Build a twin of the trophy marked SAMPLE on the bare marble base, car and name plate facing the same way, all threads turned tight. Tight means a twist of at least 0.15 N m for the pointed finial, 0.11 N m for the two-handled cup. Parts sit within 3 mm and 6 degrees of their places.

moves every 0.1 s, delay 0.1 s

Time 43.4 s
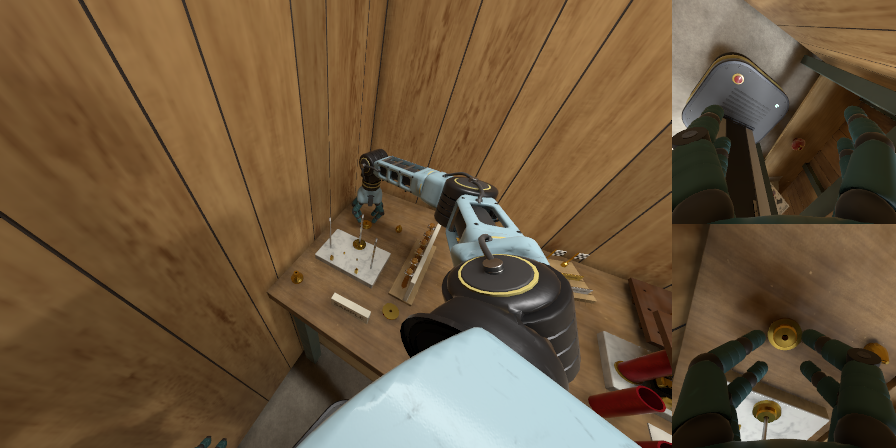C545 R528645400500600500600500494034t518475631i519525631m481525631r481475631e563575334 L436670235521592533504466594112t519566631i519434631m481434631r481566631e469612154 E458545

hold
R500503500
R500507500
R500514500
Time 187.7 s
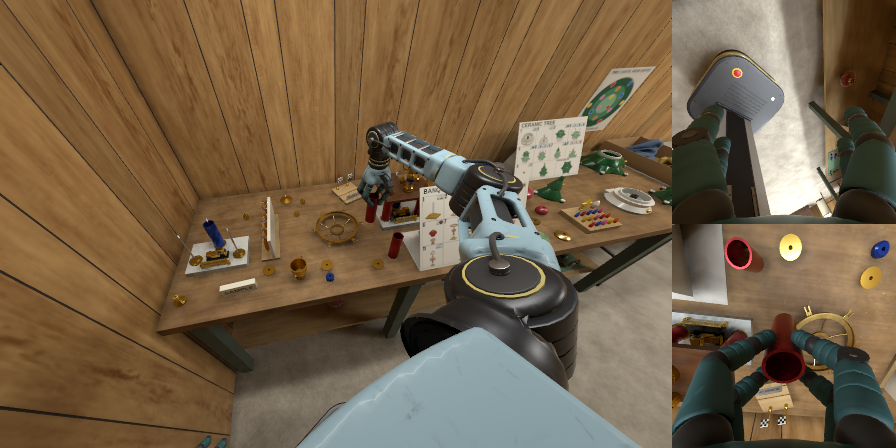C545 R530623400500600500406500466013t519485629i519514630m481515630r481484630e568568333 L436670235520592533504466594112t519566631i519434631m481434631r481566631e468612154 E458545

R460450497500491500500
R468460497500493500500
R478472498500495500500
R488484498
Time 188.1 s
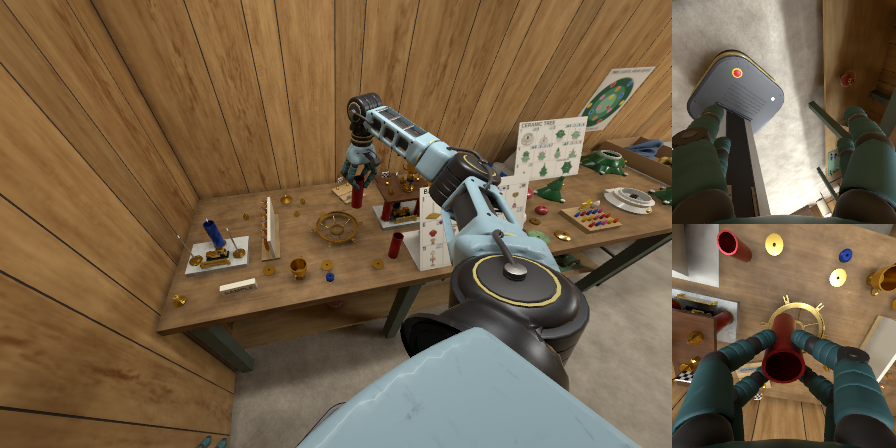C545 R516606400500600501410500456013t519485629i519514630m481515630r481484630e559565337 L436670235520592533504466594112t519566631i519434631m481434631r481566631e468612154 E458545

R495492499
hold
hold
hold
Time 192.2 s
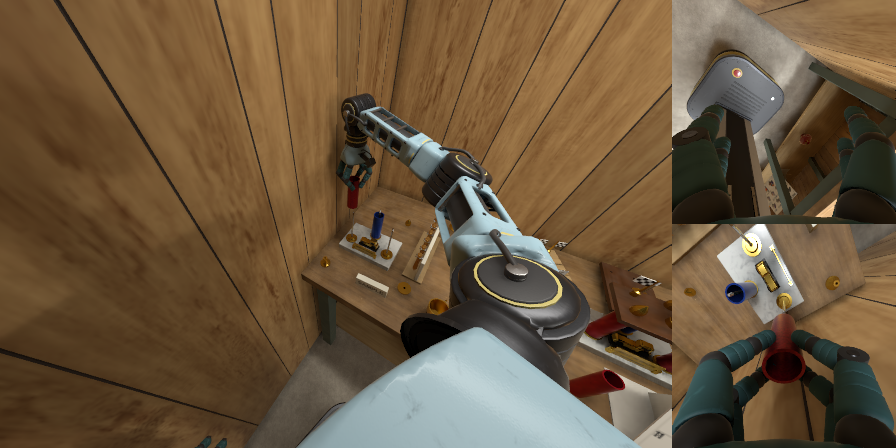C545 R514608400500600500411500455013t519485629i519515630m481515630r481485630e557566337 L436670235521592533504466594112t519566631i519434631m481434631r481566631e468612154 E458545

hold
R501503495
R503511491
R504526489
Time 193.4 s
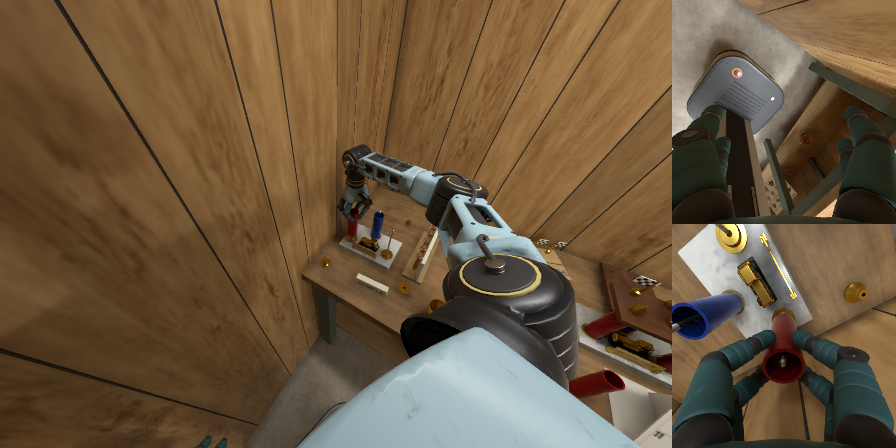C545 R515641397500600500411500454013t519485629i519515630m481515630r481485630e559576335 L436670235521592533504466594112t519566631i519434631m481434631r481566631e468612154 E458545

hold
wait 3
R500499499
R500501499
R500503499
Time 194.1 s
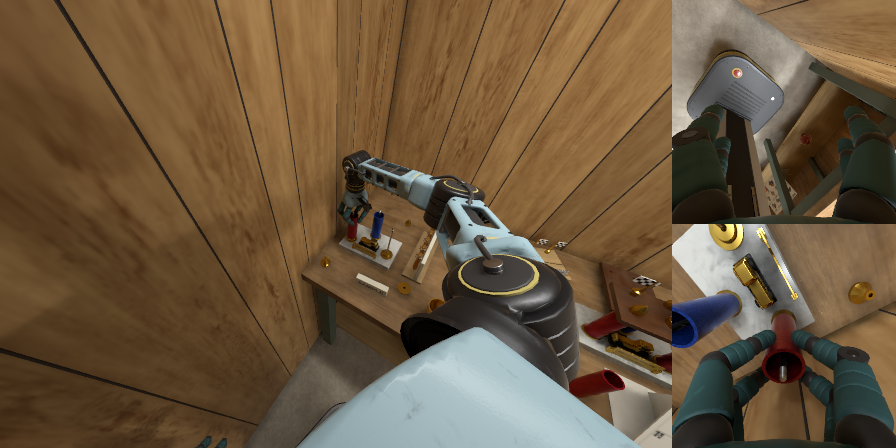C545 R515644397500600500411500455013t519485629i519515630m481515630r481485630e558577335 L436670235521592533504466594112t519566631i519434631m481434631r481566631e468612154 E458545

R500504498
R500504498
R500504499
R500504499
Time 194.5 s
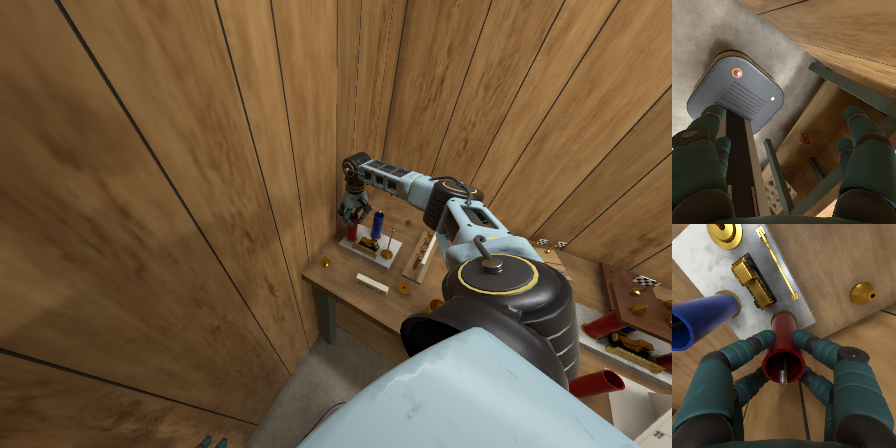C545 R515646397500600500411500455013t519485629i519515630m481515630r481485630e558578335 L436670235521592533504466594112t519566631i519434631m481434631r481566631e468612154 E458545

R500505499
hold
hold
hold
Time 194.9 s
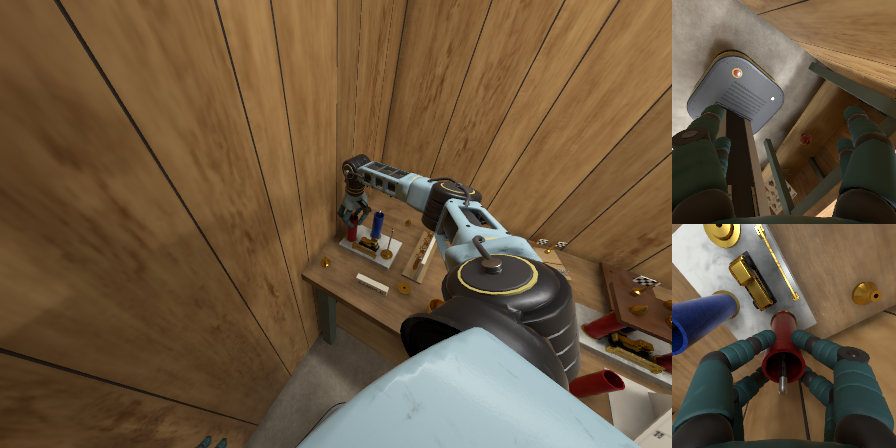C545 R515647397500600500411500455013t519485629i519514630m481515630r481485630e557578335 L436670235521592533504466594112t519566631i519434631m481434631r481566631e468612154 E458545

Rt500504499i501492497m501492497r501508497
Rt500499500i500501500m500500501r500501500
Rt500498500i500502500m500502500r500498500
Rt500496500i500504500m500504500r500496500
Rt500491500i500510500m500509499r500491500
Rt500489501i500512501m500511500r500490501
Rt500493501i500508501m500508501
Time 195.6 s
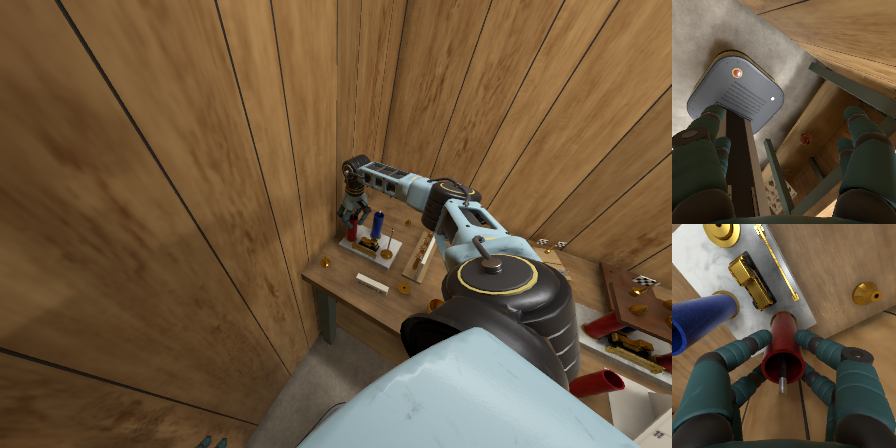C545 R515648397500600500411500455023t519480630i519519630m481520630r481480630e557578335 L436670235521592533504466594112t519566631i519434631m481434631r481566631e468612154 E458545

R500499498m500504501r500497501
R500496498
R500489499
R500476499
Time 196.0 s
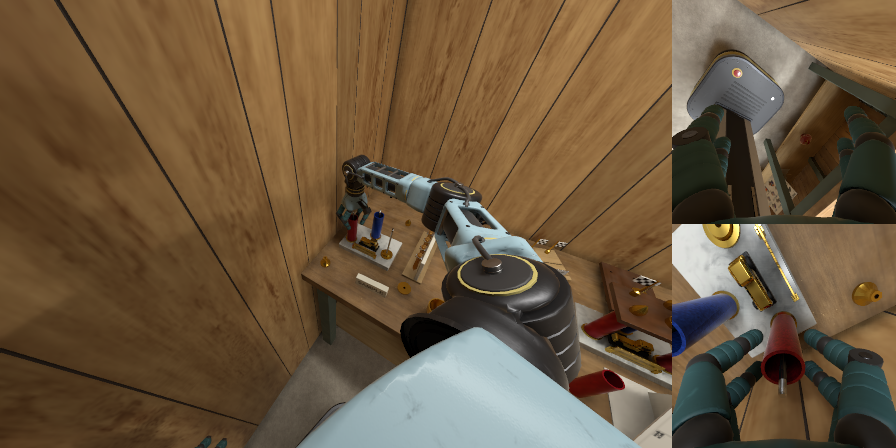C545 R515648397500600500411500455038t519473631i519527631m481527631r481473631e557578334 L436670235521592533504466594112t519566631i519434631m481434631r481566631e468612154 E458545

R500460499
R498446495500497500500
R496437488500491500500
R493434481500485500500
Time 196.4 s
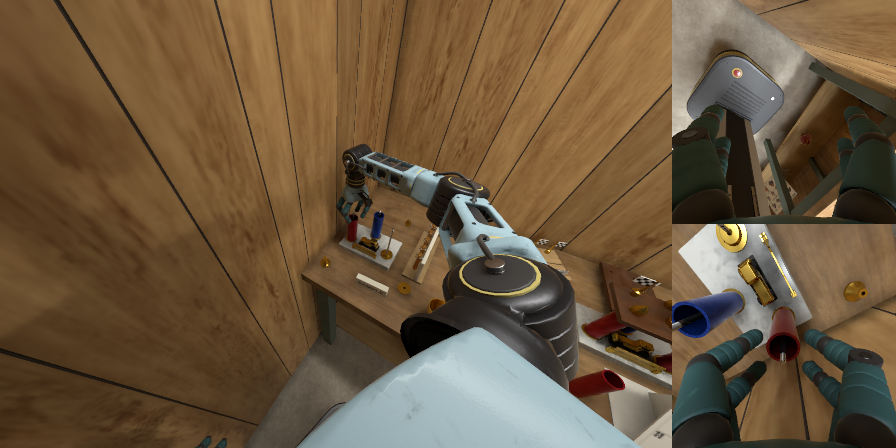C545 R515637397500600501411500454038t519473631i519527631m481527631r481473631e560575335 L436670235521592533504466594112t519566631i519434631m481434631r481566631e468612154 E458545

R491433475500481500500
R490435473499479500500
R490438473499479500500
R491448477499482500500
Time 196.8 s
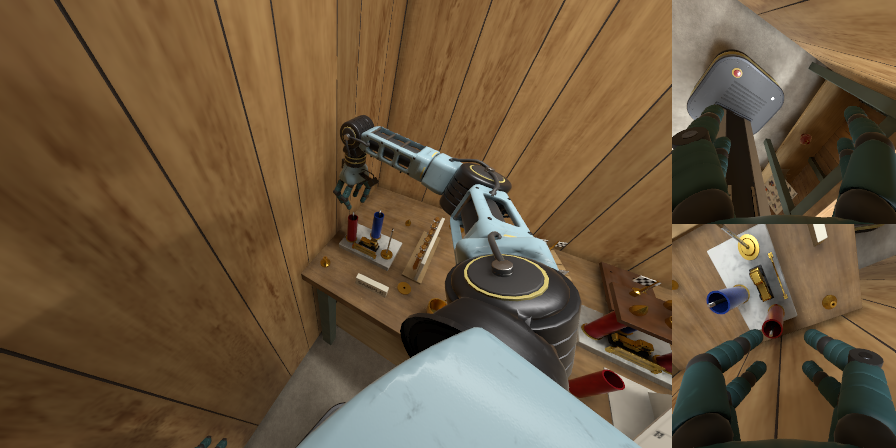C545 R513615390500600502421501438038t519473631i519527631m481527631r481473631e565568334 L436670235521592533504466594112t519566631i519434631m481434631r481566631e468612154 E458545

R493461483499486500500
R495475489499491500500
hold
hold
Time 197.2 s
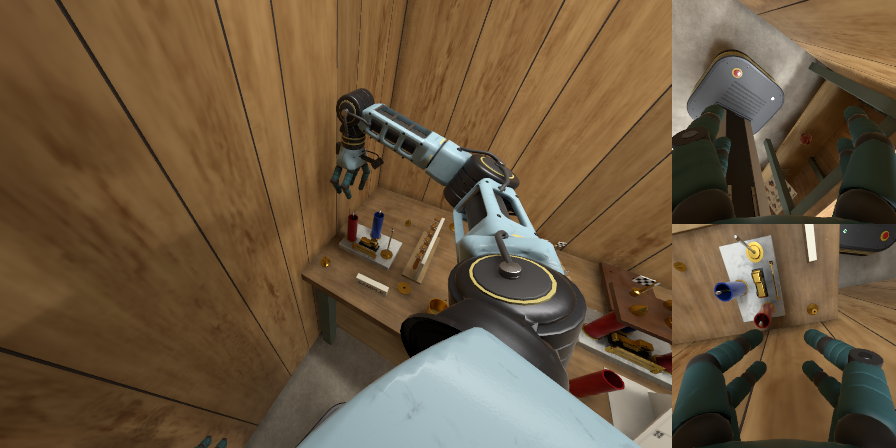C545 R510601384499600501434500425038t519473631i519527631m481527631r481473631e566565335 L436670235521592533504466594112t519566631i519434631m481434631r481566631e468612154 E458545

hold
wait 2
R500499498
B497499494
B491497484
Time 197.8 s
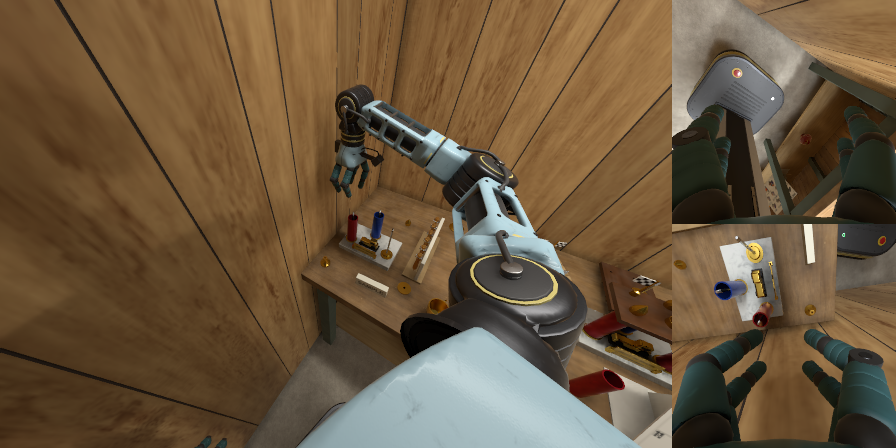C545 R510600384499600500435500424038t519473631i519527631m481527631r481473631e565565335 L436670235521592533504466594112t519566631i519434631m481434631r481566631e468612154 E458545

B483495471
B476493460
B470492449
B465491440
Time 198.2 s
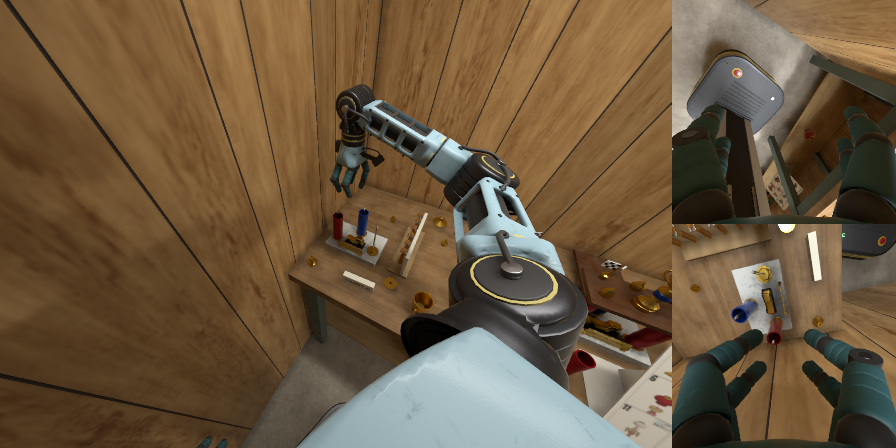C545 R510600383500600500435500424038t519473631i519527631m481527631r481473631e567564334 L437670234521592533504466594112t519566631i519434631m481434631r481566631e470612153 E458545

B461490432
B457489426
B455489421
B453489419
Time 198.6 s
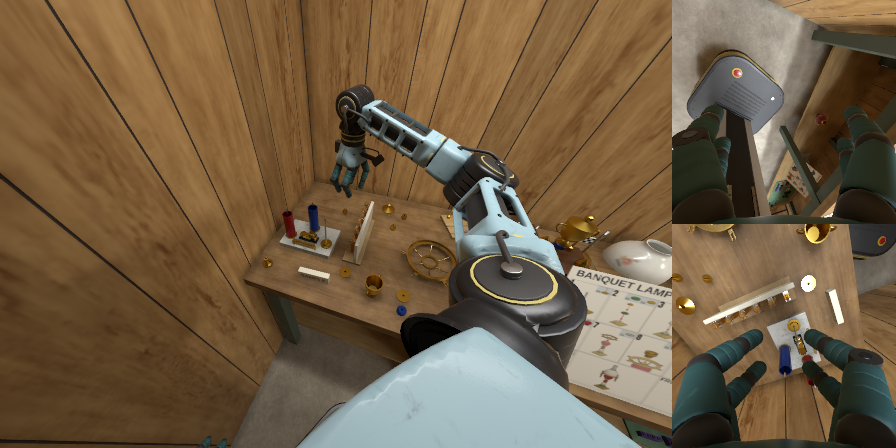C545 R510600384499600500435500424038t519473631i519527631m481527631r481473631e566565334 L437670235521592533504466594112t519566631i519434631m481434631r481566631e469612153 E458545

B453489418
B453488420
B455489423
B458490428
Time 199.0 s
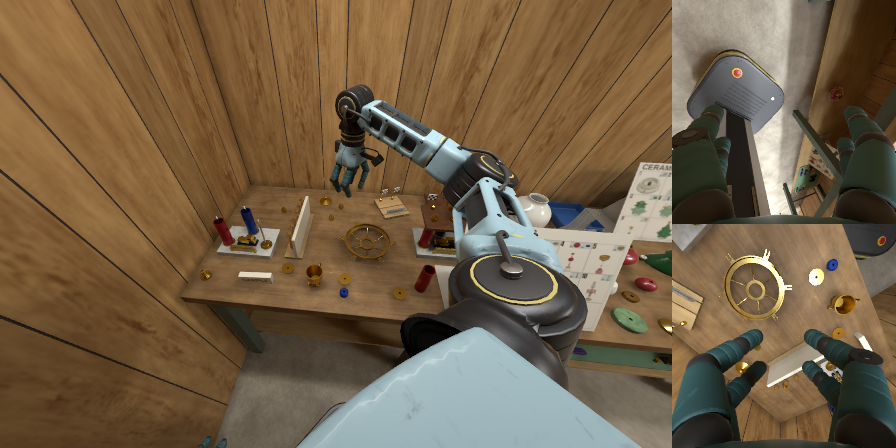C545 R510600384499600500435500424038t519473631i519527631m481527631r481473631e565565335 L436670235520592533504466594112t519566631i519434631m481434631r481566631e468612154 E458545

B462491434
B467491443
B473492453
B480494464
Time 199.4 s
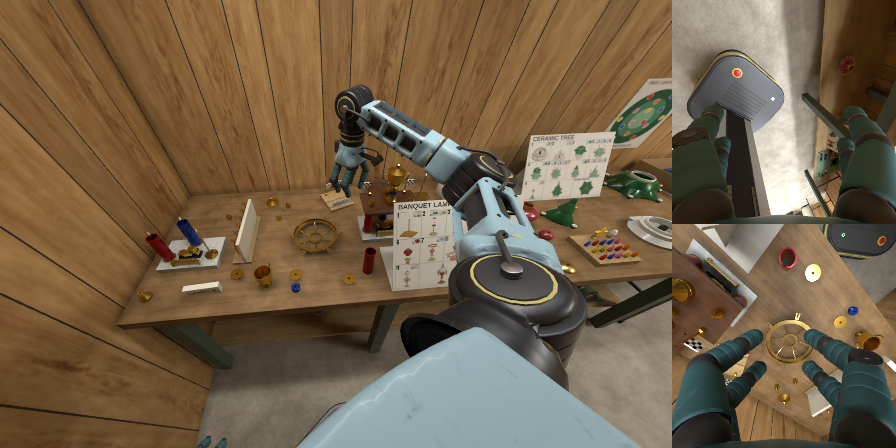C545 R509599384499600501435500424038t519473631i519527631m481527631r481473631e565565335 L436670235520592533504466594112t519566631i519434631m481434631r481566631e467612154 E458545

B486496476
B493498488
hold
hold
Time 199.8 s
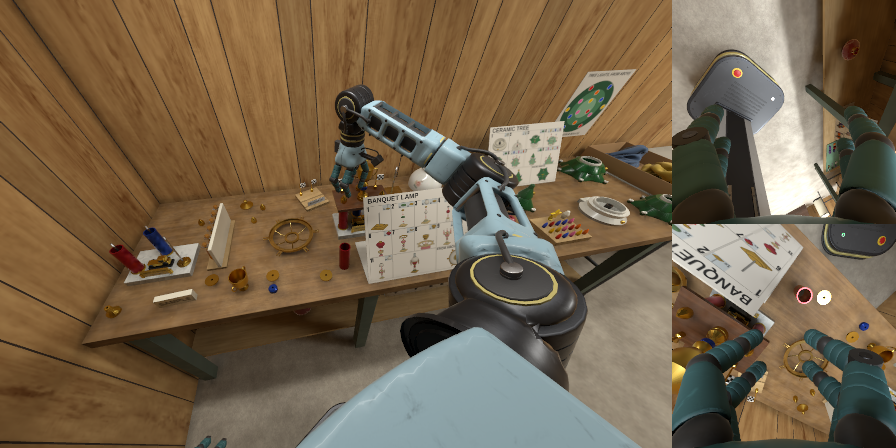C545 R509599384499600501435500424038t519473631i519527631m481527631r481473631e565565335 L436670235520592533504465594112t519566631i519434631m481434631r481566631e467612154 E458545

hold
hold
hold
hold
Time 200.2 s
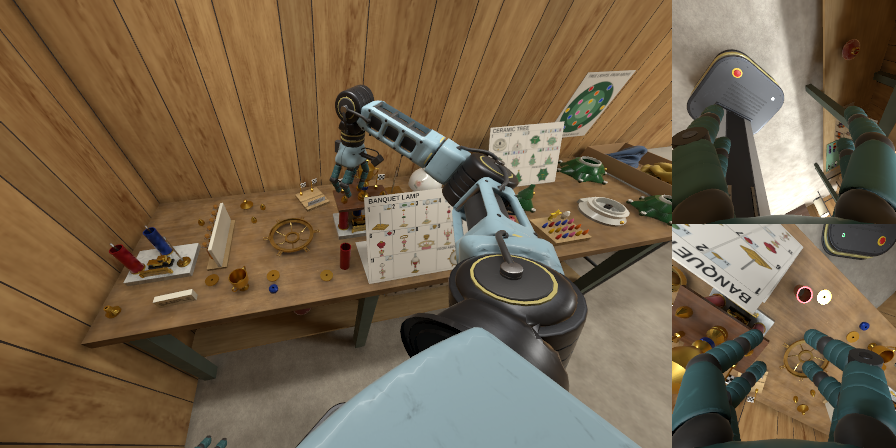C545 R510600384499600500435500424038t519473631i519527631m481527631r481473631e566565335 L436670235521592533504466594112t519566631i519434631m481434631r481566631e469612154 E458545

hold
hold
R499502494500497500500
R499505488500492500500
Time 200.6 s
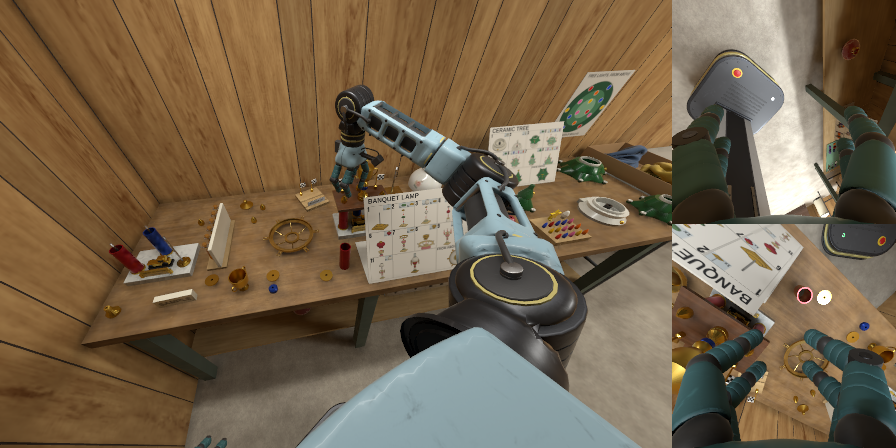C545 R510600384499600500435500424038t519473631i519527631m481527631r481473631e565565335 L436670235521592533504466594112t519566631i519434631m481434631r481566631e468612154 E458545

R498511477500484500500
R496516468500477500500
R495524464500474499500
R495528467500476499500
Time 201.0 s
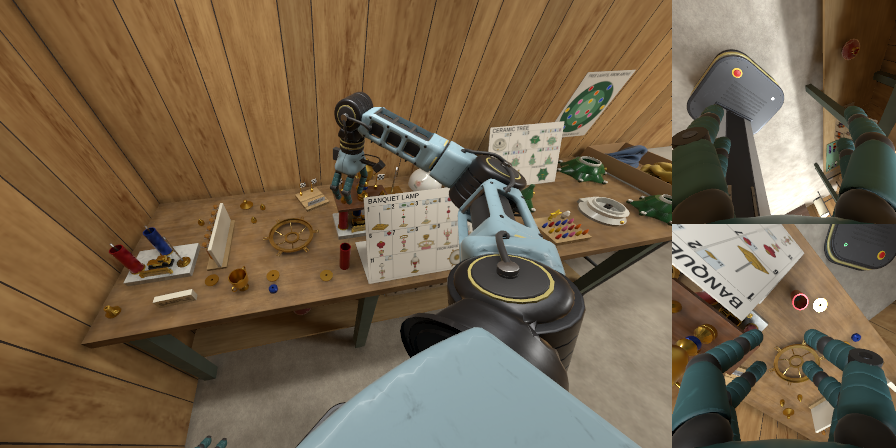C545 R509603378499600501447500415038t519473631i519527631m481527631r481473631e569565333 L436670235521592533504466594112t519566631i519434631m481434631r481566631e468612154 E458545

R496526477499483500500
R498520487499491500500
R500511494
hold
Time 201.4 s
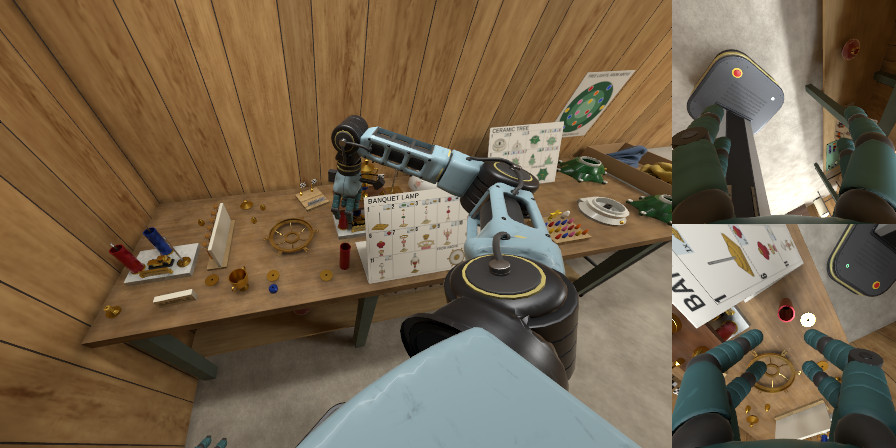C545 R508612370500600501467501406038t519473631i519527631m481527631r481473631e573566331 L436670235521592533504466594112t519566631i519434631m481434631r481566631e468612154 E458545

hold
hold
R500505498
R500512498
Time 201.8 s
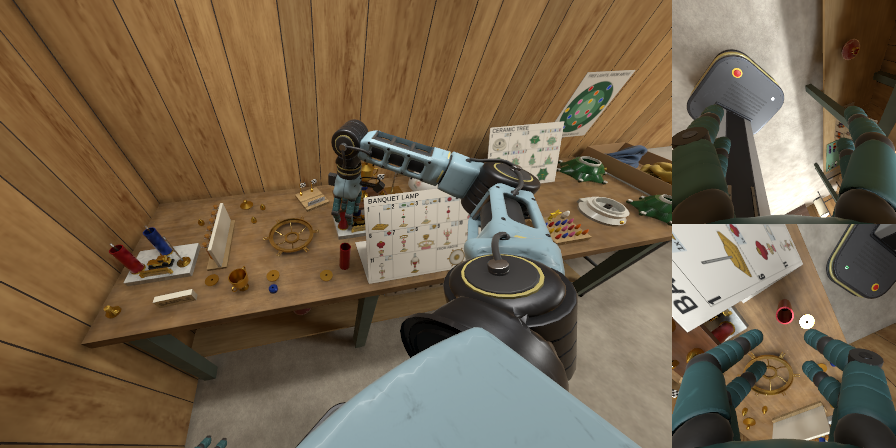C545 R508613369500600500468500405038t519473631i519527631m481527631r481473631e573566331 L436670235521592533504466594112t519566631i519434631m481434631r481566631e468612154 E458545

R500521497
R500527498
R500532498
R500534498500500501500
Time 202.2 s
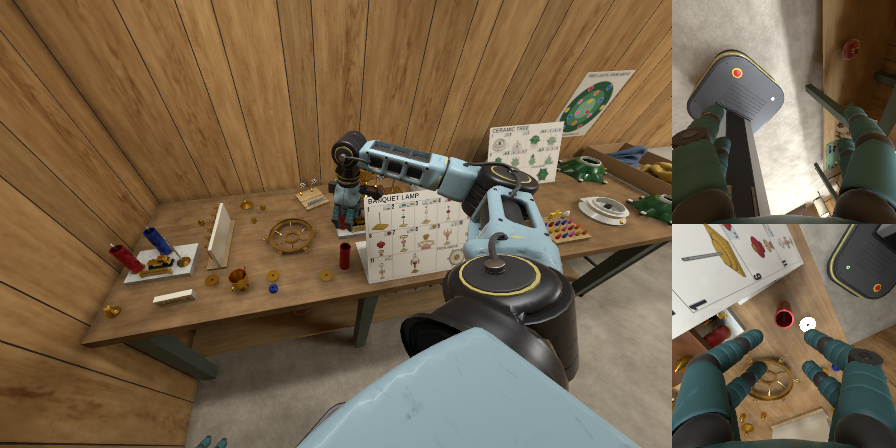C545 R508620369500600500467500405038t519473631i519527631m481527631r481473631e574567331 L436670235521592533504466594112t519566631i519434631m481434631r481566631e468612154 E458545

R500534498
R500534498
R500534499
R500534499
